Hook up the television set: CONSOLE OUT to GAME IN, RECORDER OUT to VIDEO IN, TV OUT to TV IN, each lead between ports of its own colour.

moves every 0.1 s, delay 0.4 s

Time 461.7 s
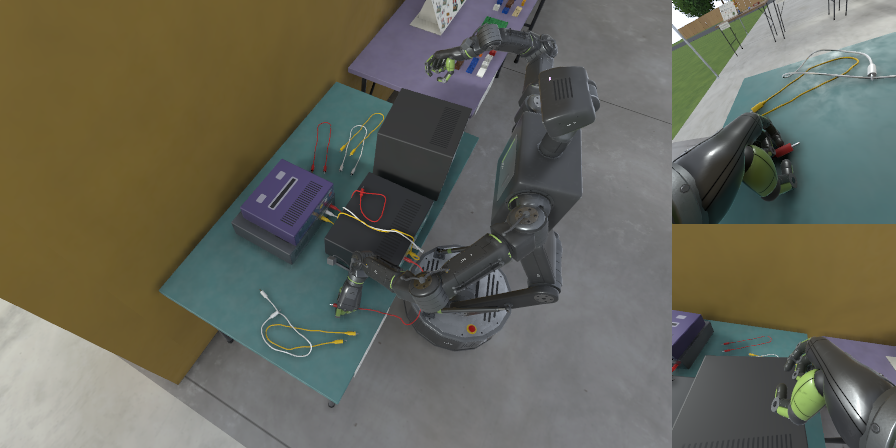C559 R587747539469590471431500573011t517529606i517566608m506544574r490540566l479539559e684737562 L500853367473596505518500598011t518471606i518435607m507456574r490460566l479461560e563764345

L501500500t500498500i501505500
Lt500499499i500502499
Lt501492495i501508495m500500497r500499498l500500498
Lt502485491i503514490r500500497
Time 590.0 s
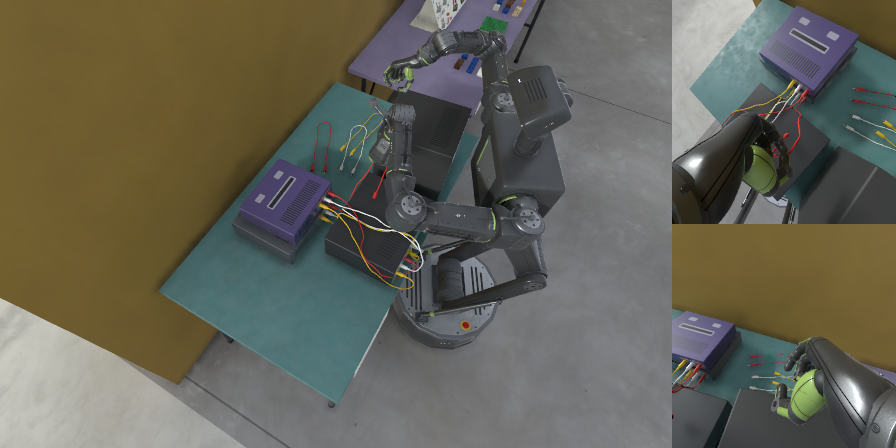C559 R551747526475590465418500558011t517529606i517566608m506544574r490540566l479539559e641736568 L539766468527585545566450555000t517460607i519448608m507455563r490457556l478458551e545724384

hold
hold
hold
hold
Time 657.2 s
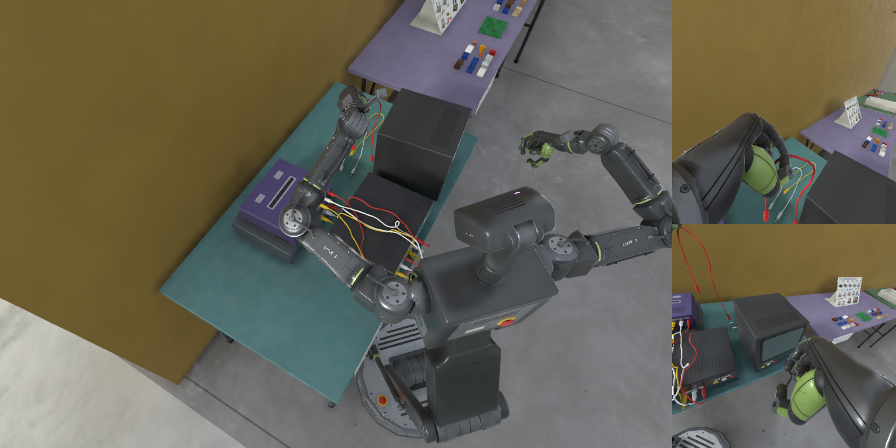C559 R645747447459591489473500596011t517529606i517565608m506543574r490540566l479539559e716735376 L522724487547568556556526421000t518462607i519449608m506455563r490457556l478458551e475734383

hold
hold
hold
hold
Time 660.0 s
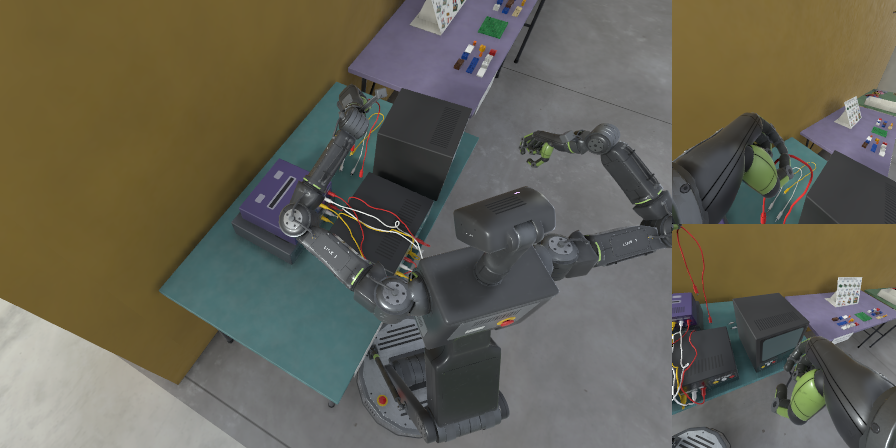C559 R645747447459591489473500596011t517529606i517565608m506543574r490540566l479539559e716735376 L522724487547568556556526421000t518462607i519449608m506455563r490457556l478458551e475734383

hold
hold
hold
hold
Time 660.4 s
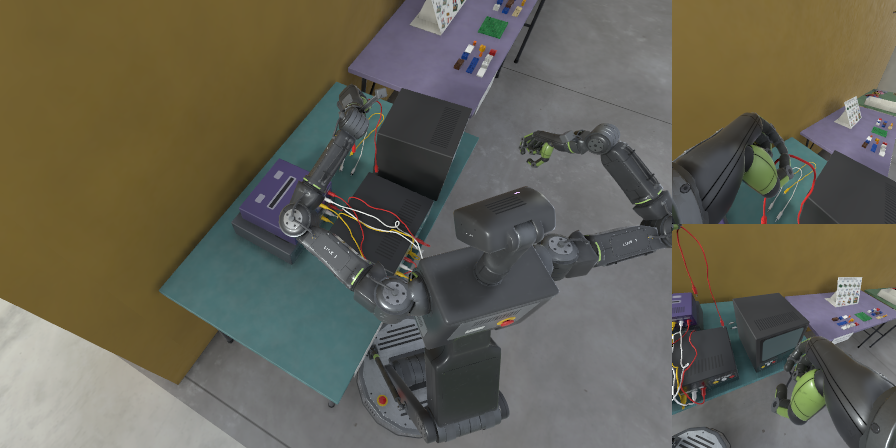C559 R645747447459591489473500596011t517529606i517565608m506543574r490540566l479539559e716735376 L522724487547568556556526421000t518462607i519449608m506455563r490457556l478458551e475734383

hold
hold
hold
hold
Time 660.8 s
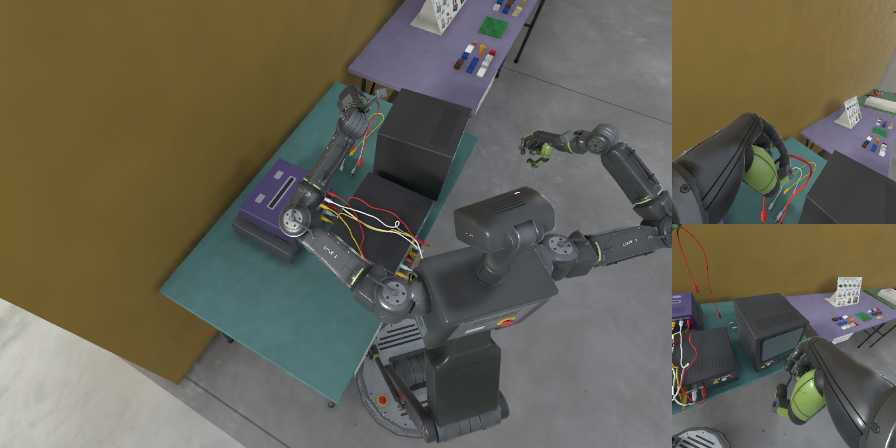C559 R645747447459591489473500596011t517529606i517565608m506543574r490540566l479539559e716735376 L522724487547568556556526421000t518462607i519449608m506455563r490457556l478458551e475734383

hold
hold
hold
hold
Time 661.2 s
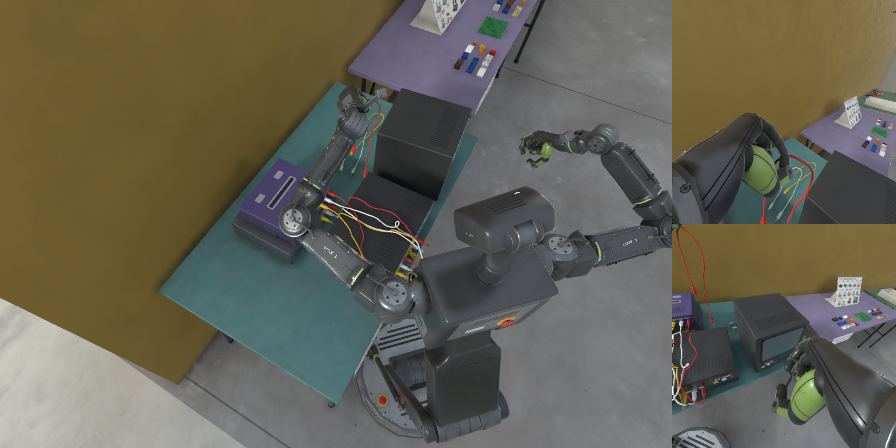C559 R645747447459591489473500596011t517529606i517565608m506543574r490540566l479539559e716735376 L522724487547568556556526421000t518462607i519449608m506455563r490457556l478458551e475734383

hold
hold
hold
hold
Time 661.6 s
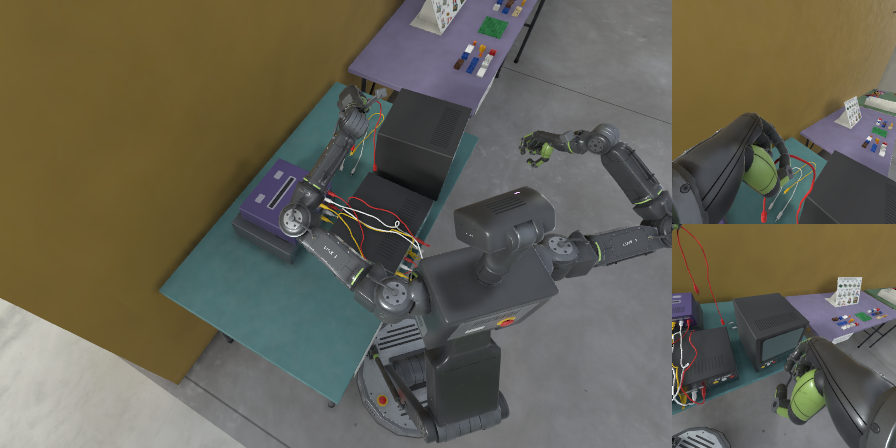C559 R645747447459591489473500596011t517529606i517565608m506543574r490540566l479539559e716735376 L522724487547568556556526421000t518462607i519449608m506455563r490457556l478458551e475734383

hold
hold
hold
hold
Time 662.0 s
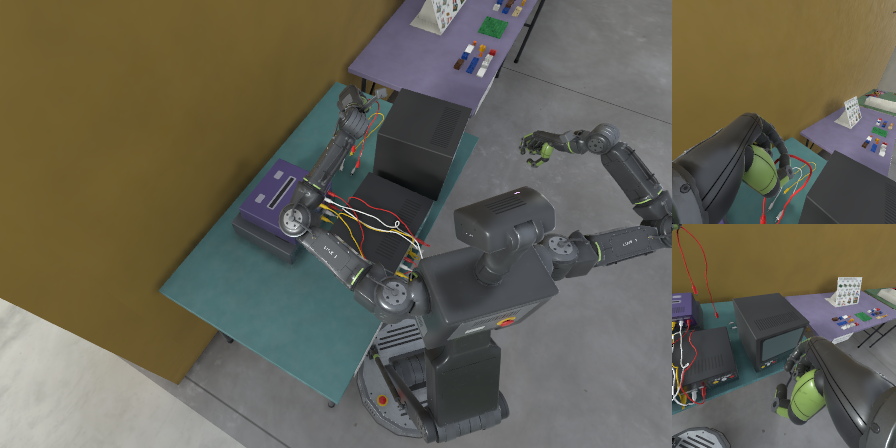C559 R645747447459591489473500596011t517529606i517565608m506543574r490540566l479539559e716735376 L522724487547568556556526421000t518462607i519449608m506455563r490457556l478458551e475734383

hold
hold
hold
hold
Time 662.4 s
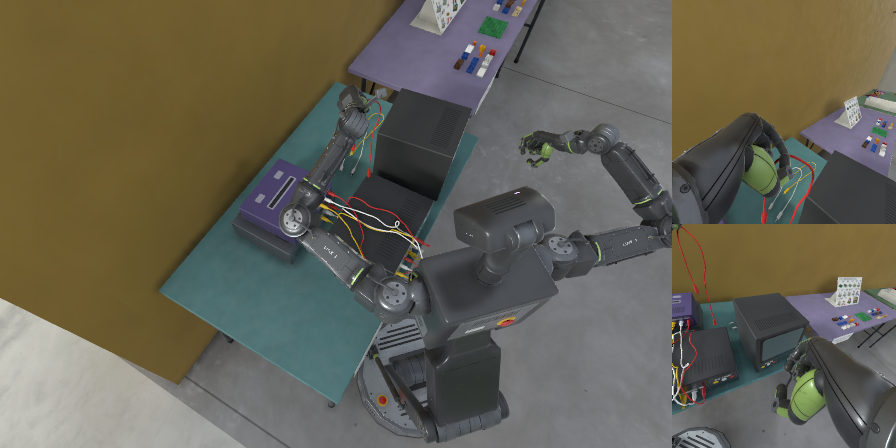C559 R645747447459591489473500596011t517529606i517565608m506543574r490540566l479539559e716735376 L522724487547568556556526421000t518462607i519449608m506455563r490457556l478458551e475734383

hold
hold
hold
hold
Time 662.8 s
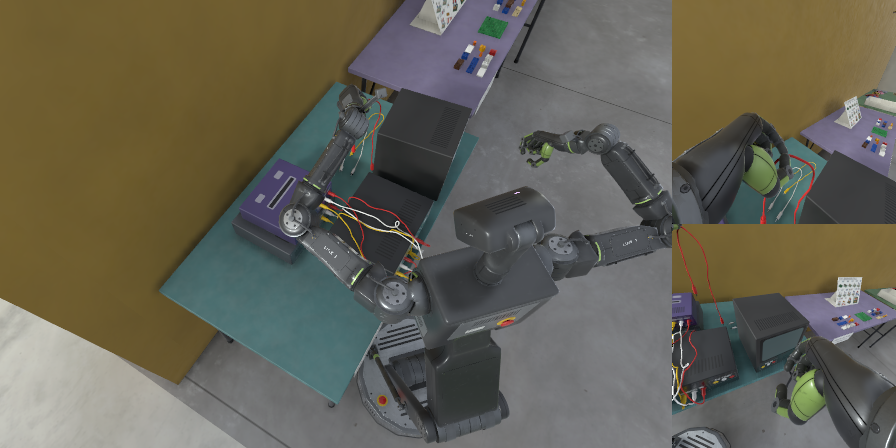C559 R645747447459591489473500596011t517529606i517565608m506543574r490540566l479539559e716735376 L522724487547568556556526421000t518462607i519449608m506455563r490457556l478458551e475734383

hold
hold
hold
hold
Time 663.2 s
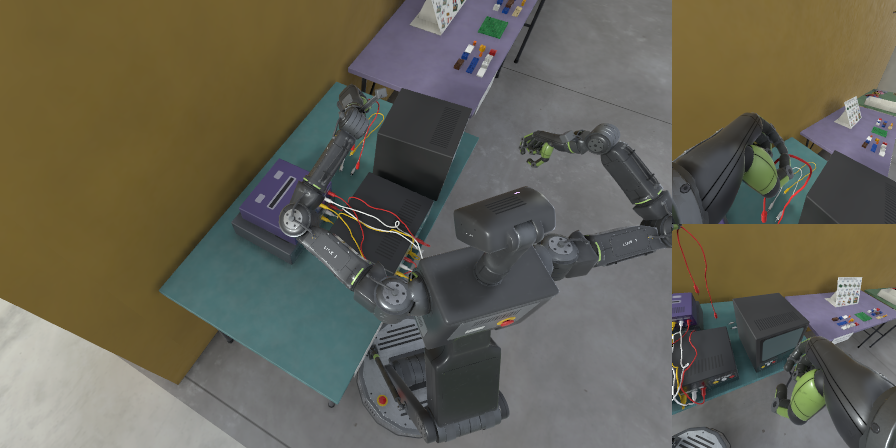C559 R645747447459591489473500596011t517529606i517565608m506543574r490540566l479539559e716735376 L522724487547568556556526421000t518462607i519449608m506455563r490457556l478458551e475734383

hold
hold
hold
hold
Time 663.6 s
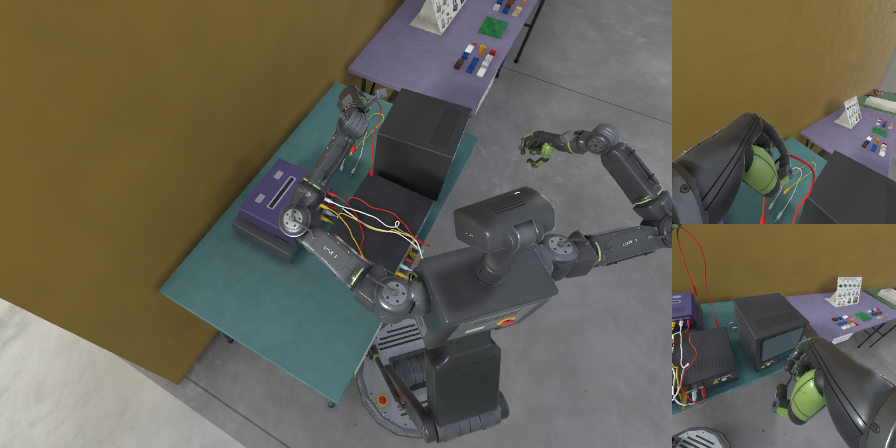C559 R645747447459591489473500596011t517529606i517565608m506543574r490540566l479539559e716735376 L522724487547568556556526421000t518462607i519449608m506455563r490457556l478458551e475734383

hold
hold
hold
hold
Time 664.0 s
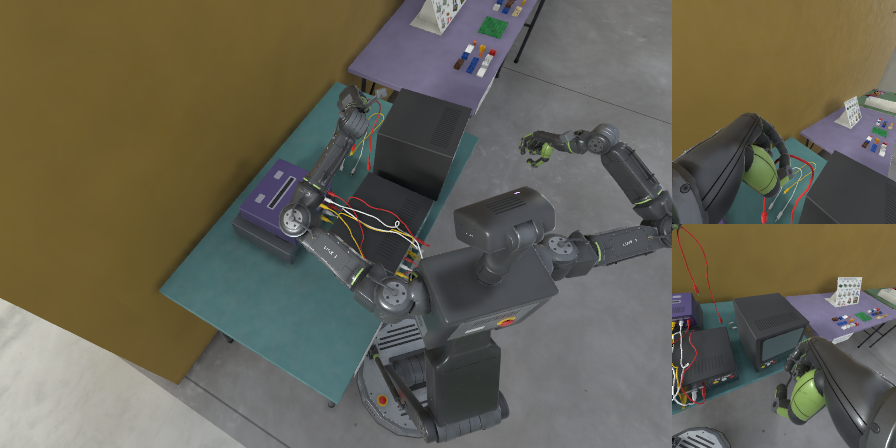C559 R645747447459591489473500596011t517529606i517565608m506543574r490540566l479539559e716735376 L522724487547568556556526421000t518462607i519449608m506455563r490457556l478458551e475734383

hold
hold
hold
hold
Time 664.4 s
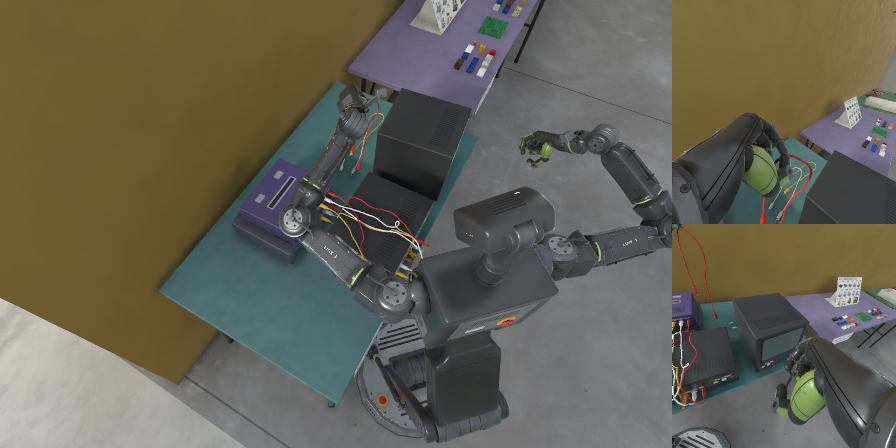C559 R645747447459591489473500596011t517529606i517565608m506543574r490540566l479539559e716735376 L522724487547568556556526421000t518462607i519449608m506455563r490457556l478458551e475734383

hold
hold
hold
hold
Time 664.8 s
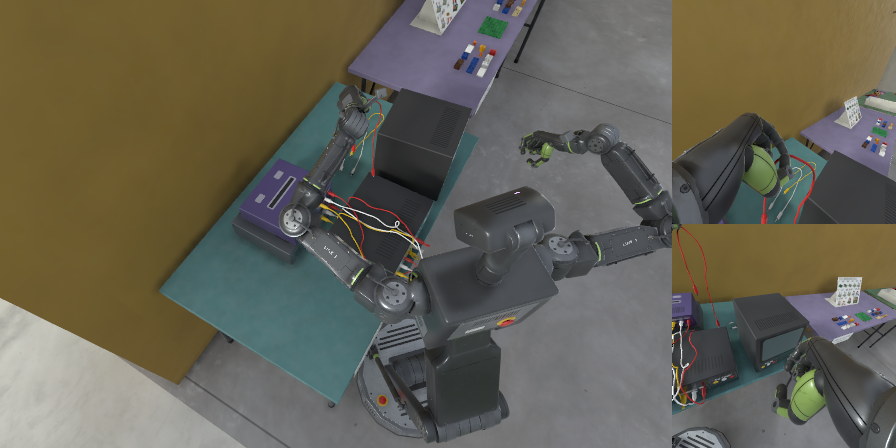C559 R645747447459591489473500596011t517529606i517565608m506543574r490540566l479539559e716735376 L522724487547568556556526421000t518462607i519449608m506455563r490457556l478458551e475734383

hold
hold
hold
hold
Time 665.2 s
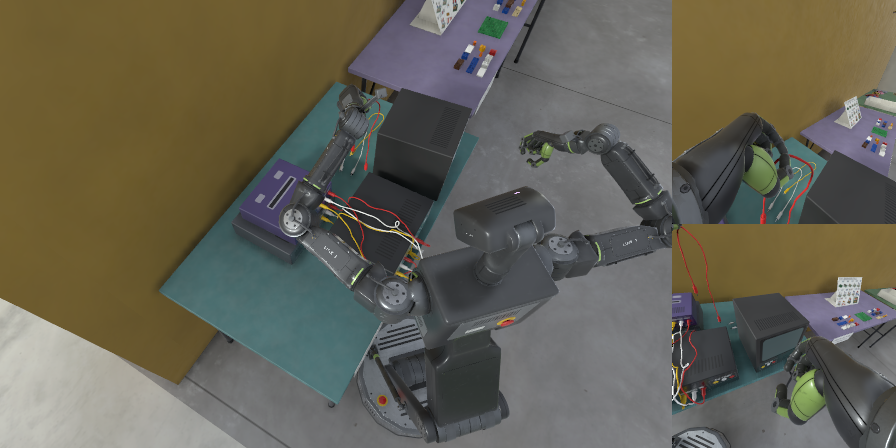C559 R645747447459591489473500596011t517529606i517565608m506543574r490540566l479539559e716735376 L522724487547568556556526421000t518462607i519449608m506455563r490457556l478458551e475734383

hold
hold
hold
hold
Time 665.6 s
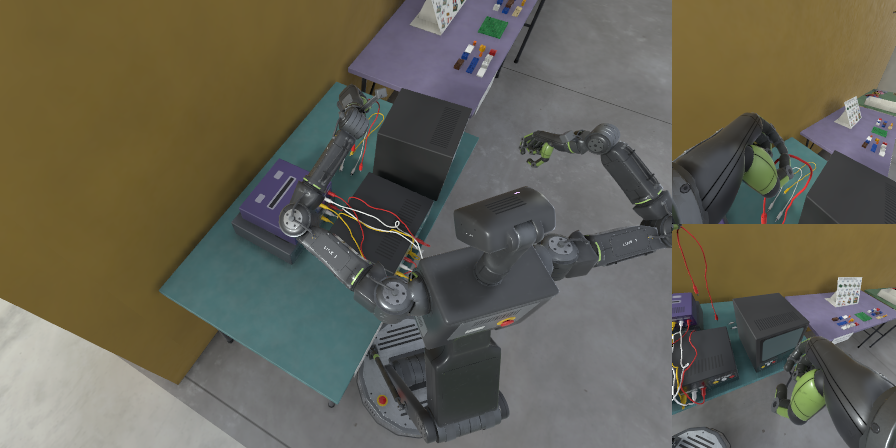C559 R645747447459591489473500596011t517529606i517565608m506543574r490540566l479539559e716735376 L522724487547568556556526421000t518462607i519449608m506455563r490457556l478458551e475734383

hold
hold
hold
hold
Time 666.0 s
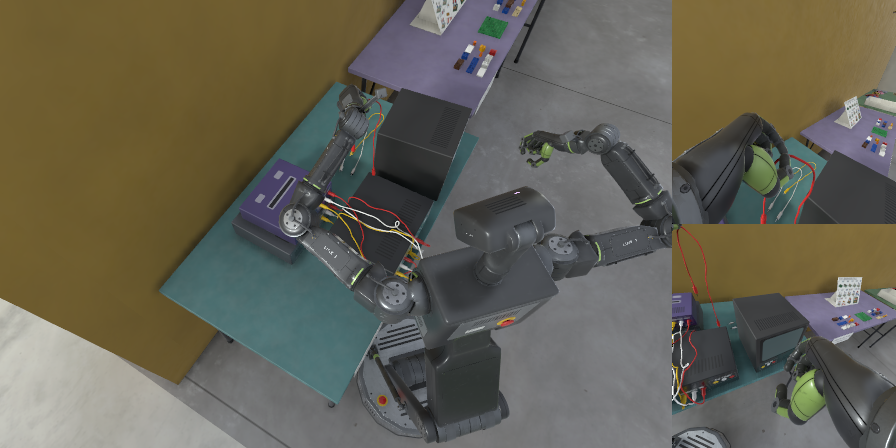C559 R645747447459591489473500596011t517529606i517565608m506543574r490540566l479539559e716735376 L522724487547568556556526421000t518462607i519449608m506455563r490457556l478458551e475734383

hold
hold
hold
hold
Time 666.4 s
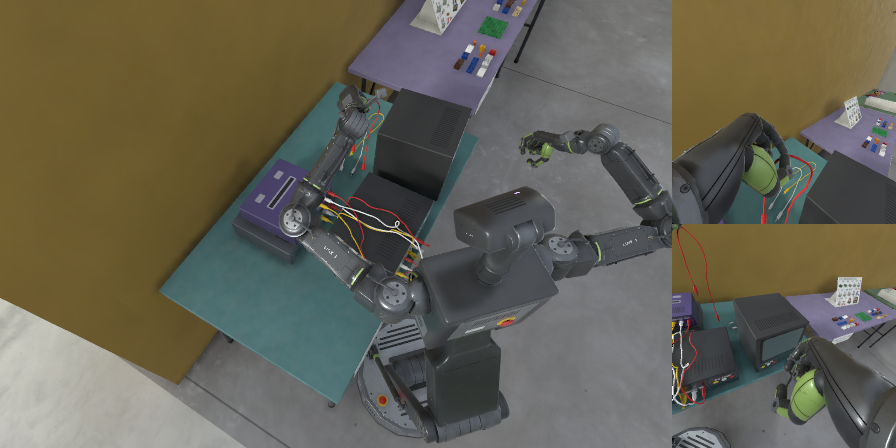C559 R645747447459591489473500596011t517529606i517565608m506543574r490540566l479539559e716735376 L522724487547568556556526421000t518462607i519449608m506455563r490457556l478458551e475734383

L504506495
L510515490
L516521487
L521523484499501500500
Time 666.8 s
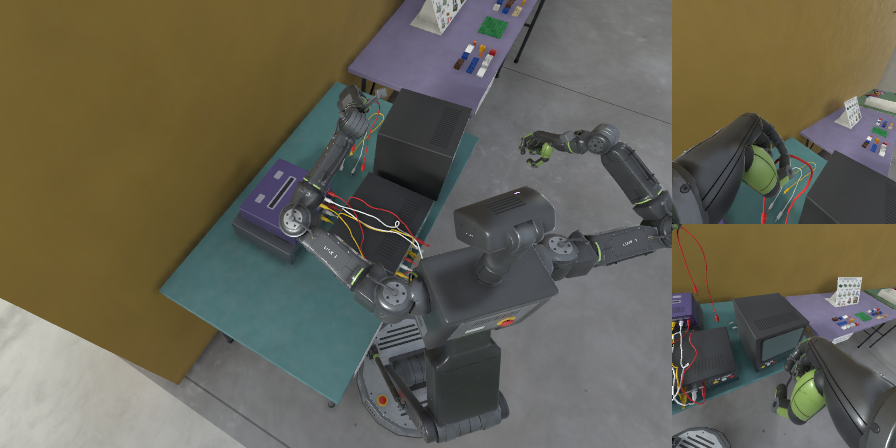C559 R645747447459591489473500596011t517529606i517565608m506543574r490540566l479539559e716735376 L522724487547568556556526421000t518462607i519449608m506455563r490457556l478458551e475734383

L525523483498501500500
L526521483
L528520482498500500500
L529518482498500500500e507504507
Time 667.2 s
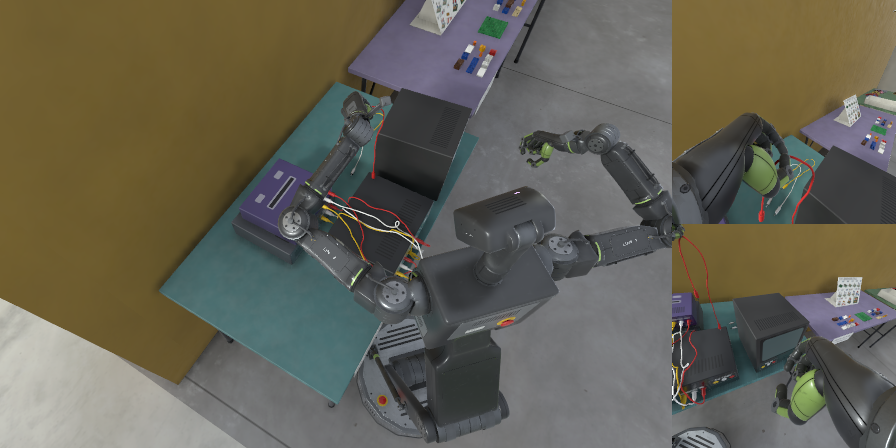C559 R645747447459591489473500596011t517529606i517565608m506543574r490540566l479539559e716735376 L527730484547568556556526421000t518462607i519449608m506455563r490457556l478458551e474738382

L529518482498500500500
L528518482497500501500
L527521483497500501500
L525522484497500501500
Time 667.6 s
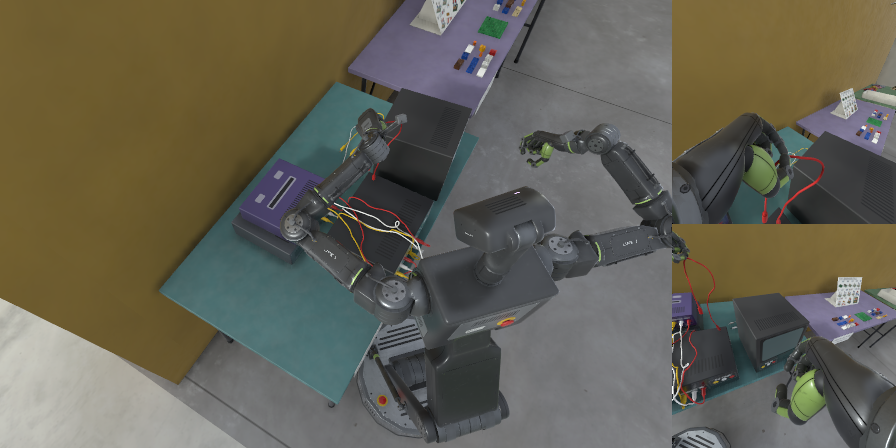C559 R645747447459591489473500596011t517529606i517565608m506543574r490540566l479539559e716735376 L538740476547570554556524420000t518462607i519449608m506455563r490457556l478458551e475742384

L521526487496499501500
L516530490495499502500e512509509
L513533492494499503500e509509507
L512533492494499503500e510509507
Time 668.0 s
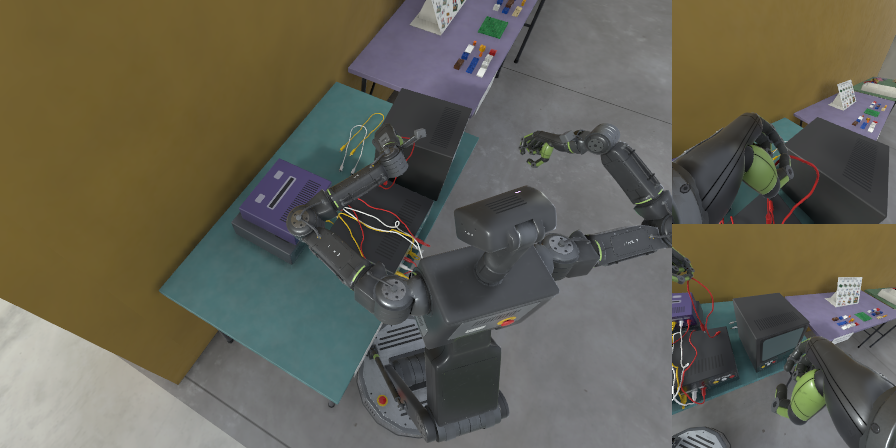C559 R645747447459591489473500596011t517529606i517565608m506543574r490540566l479539559e716734375 L551749469546572552556522420000t518462607i519449608m506455563r490457556l478458551e479745387

L516531490494499503500
L521529488494500503500
L525524486494501503500
L527521485494501504500
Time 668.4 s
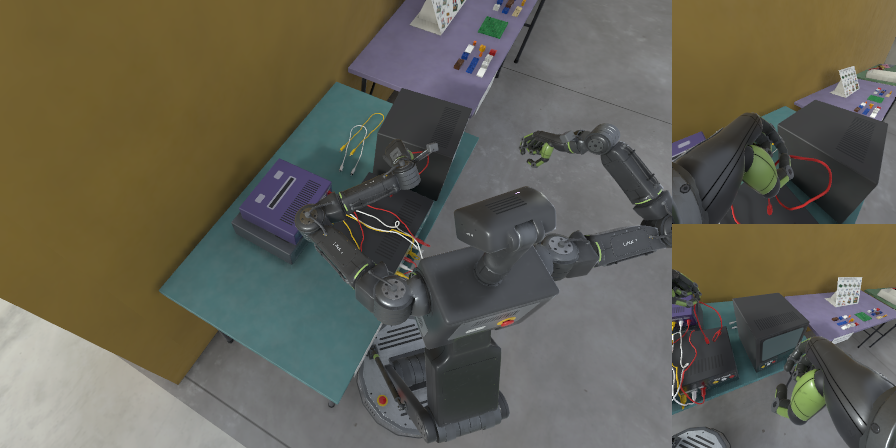C559 R646747447459591489473500596011t517529606i517565608m506543574r490540566l479539559e716735376 L559762464543577547556518419000t518462607i519449608m506455563r490457556l478458551e484750391

L528520485494501504500
L529519485494501503500e526506513
L528521486495501503500e527504512
L526523486495501503500
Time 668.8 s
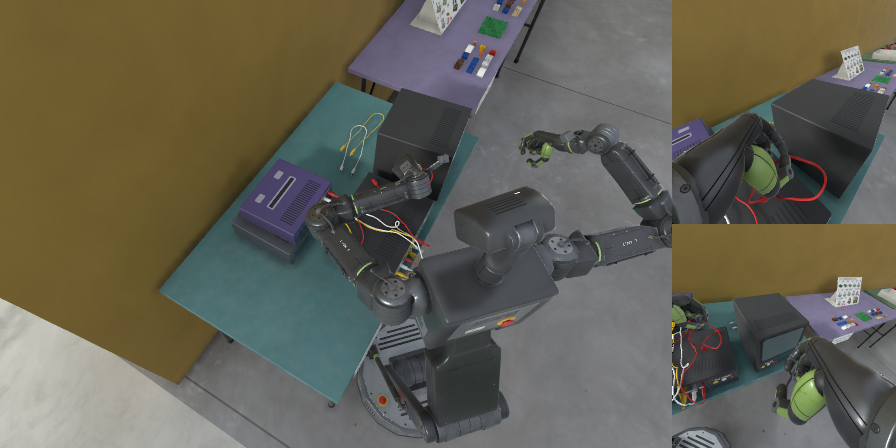C559 R645747447459591489473499596011t517529606i517565608m506543574r490540566l479539559e716735376 L568775459539583540556513418000t518462607i519449608m506455563r490457556l478458551e491754395

L523525488494501503500
L522529488494502503500
L520530490495502503500
L518531491495501503500
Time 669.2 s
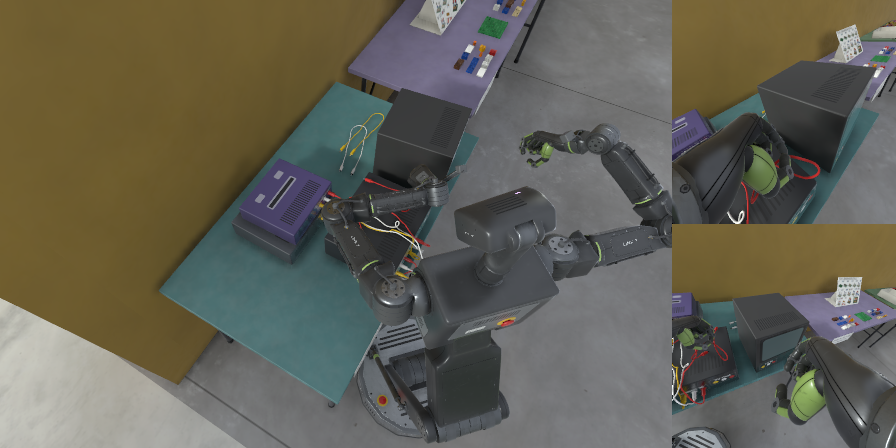C559 R646747447459591489473500596011t517529606i517565608m506543574r490540566l479539559e716735376 L581785452535588532554509416000t518462607i519449608m506455563r490457556l478458551e502757401

L516530491495501503500e519510502
L513527492496501502500
L510522494496501502500
L507517496497501502500
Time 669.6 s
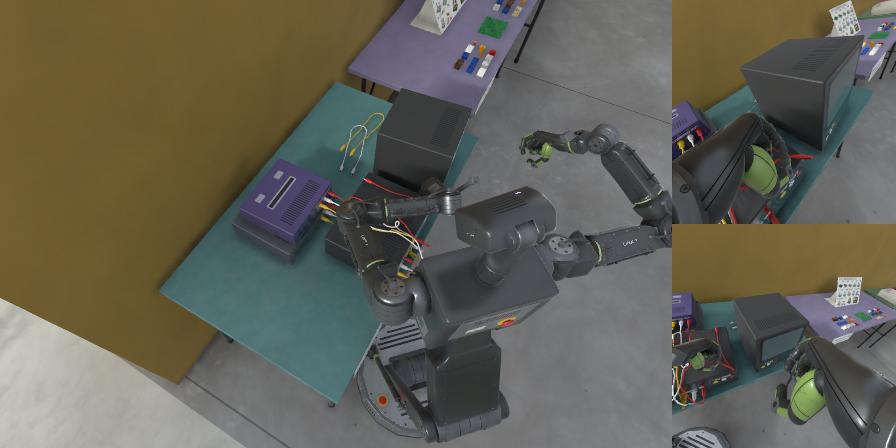C559 R645747447459591489473500596011t517529606i517565608m506543574r490540566l479539559e716735376 L592800447531592523551504414000t518462607i519449608m506455563r490457556l478458551e515765402

L504509497
hold
L499499499
hold
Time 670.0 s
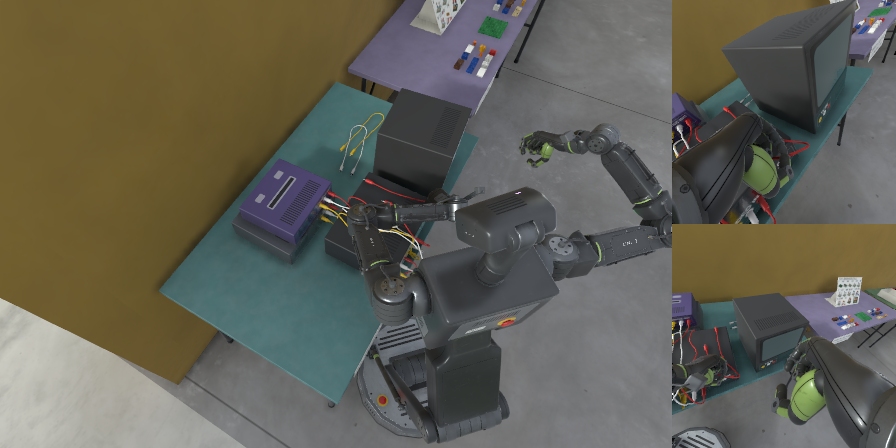C559 R646747447459591489473500596011t517529606i517565608m506543574r490540566l479539559e716735376 L597811444527595517550501414000t518462607i519449608m506455563r490457556l478458551e519768402

hold
L499503499
L499507499
L499510499
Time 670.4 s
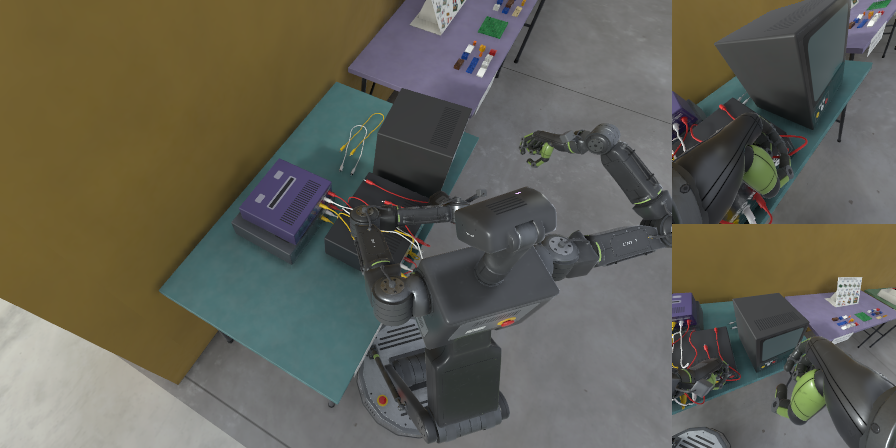C559 R645747447459591489473499596011t517529606i517565608m506543574r490540566l479539559e716735376 L598813444527595516550500413000t518462607i519449608m506455563r490457556l478458551e521769402

L500510499t501490494
L500507498t501495496i501504496m500500502r500501502l500501501
L499503498t500503499i499493499m500501504r500501504l501501503
L499501499t500509500i499486499m500501509r500504507l501502507
Lt500511501i498486500m500501506r500502508l501501505
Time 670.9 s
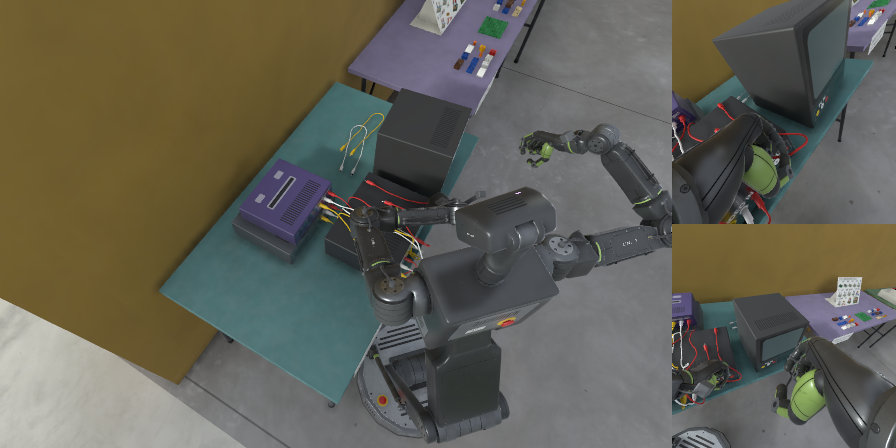C559 R645747447459591489473499596011t517529606i517565608m506543574r490540566l479539559e716735376 L598816444527595516550500413000t518462607i519449608m506455563r490457556l478458551e521770402

Lt500507502r500501505
Lt500502499m500500502r500500502l500500502
Lt500500499i500500501m500500504r500500501
L499498499i500501500r500500501l500500502
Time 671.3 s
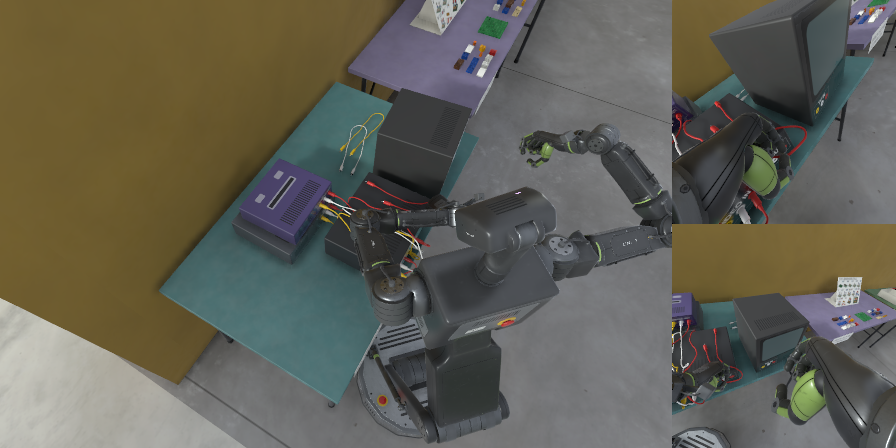C559 R645747447459591489473500596011t517529606i517565608m506543574r490540566l479539559e716735376 L598819444527595516550500413000t518465606i519443607m506456567r490459560l479460554e521772401

L498493498
L497487497e498491503
L496481497l501501501
L495475497
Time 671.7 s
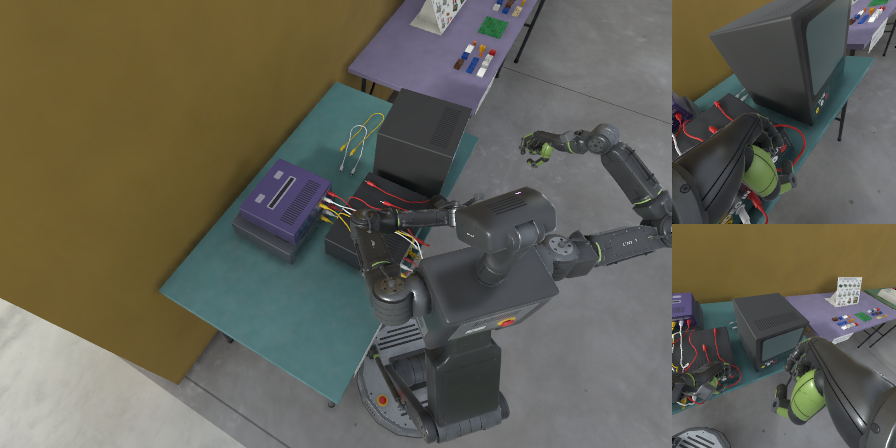C559 R645747447459591489473500596011t517529606i517565608m506543574r490540566l479539559e716735376 L598819444527595516550500413011t518471606i517434608m506457573r490460565l478460558e521772401

L494467497500501499500
L492460496
L485456494500502500500e486479504
L476456491500503499500e477476501
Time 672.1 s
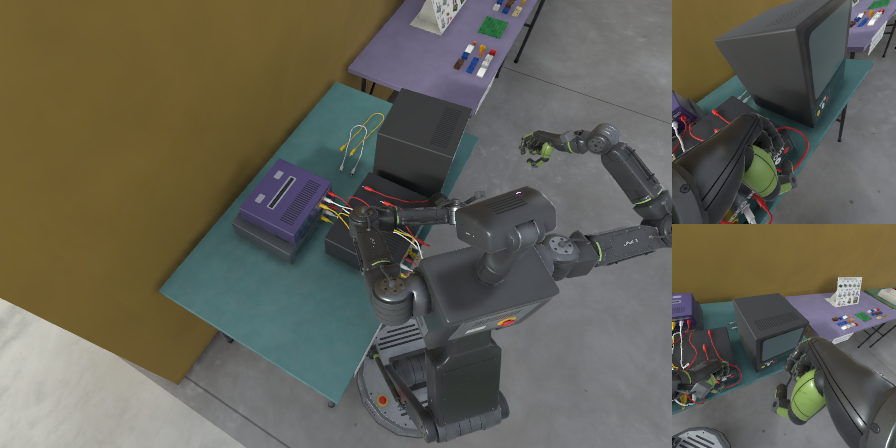C559 R645747447459591489473499596011t517529606i517565608m506543574r490540566l479539559e716735376 L597814443527595516550501413011t518471606i517435608m506457574r490460566l479461559e520769402

L467459488501503499500e467477496
L461465485501503499500e458473491
L457472484501503499500e453474485
L454475483500503499500e452483478
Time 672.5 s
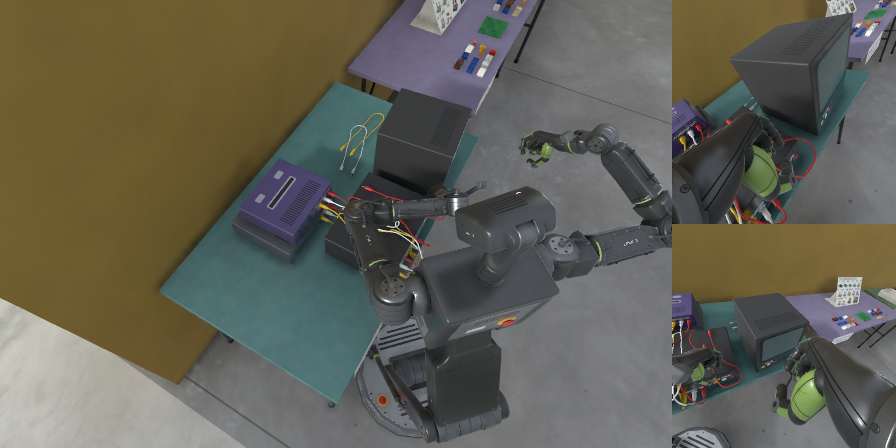C559 R646747447459591489473500596011t517529606i517565608m506543574r490540566l479539559e716735376 L592795441528595515548500412011t518471606i517435608m506457574r490460566l479461560e512759403

L453478482500503499500e453490472
L453480482500503499500e455491467
L452482482500503499500e454491460
L452482483500503499500
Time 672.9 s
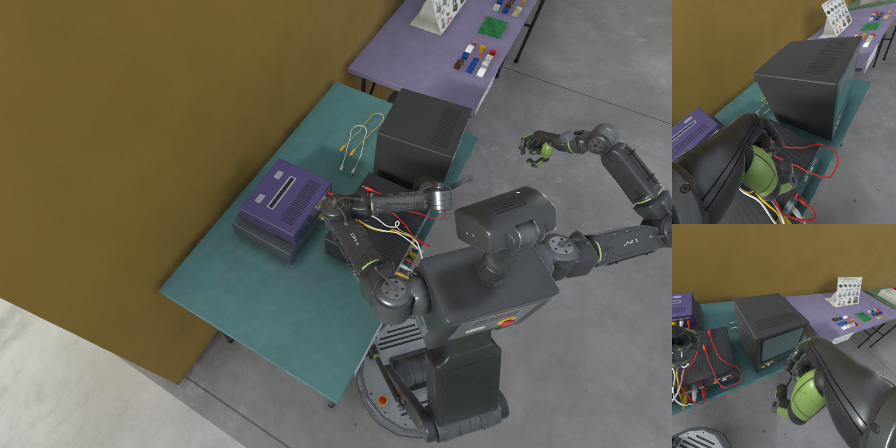C559 R645747447459591489473499596011t517529606i517565608m506543574r490540566l479539559e716735376 L574781436531594515544500410011t518471606i517435608m506457574r490460566l479461560e492749397

L452483482500503499500
L453484482501502499500
L452484482501502499500
L451484482500503499500
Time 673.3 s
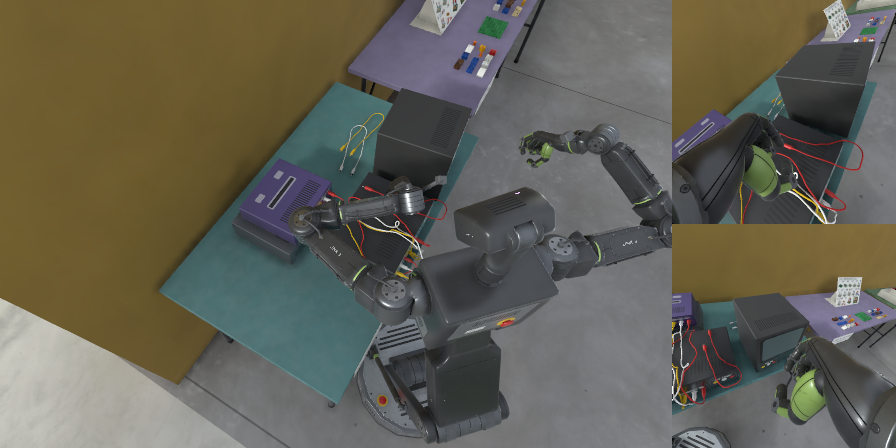C559 R645747447459591489473499596011t517529606i517565608m506543574r490540566l479539559e716735376 L553773429533593514540500408011t518471606i517435607m506457574r490460566l479461560e472746379

L451484482500503499500
L452484483500503499500
L453483483
L454484483500502499500
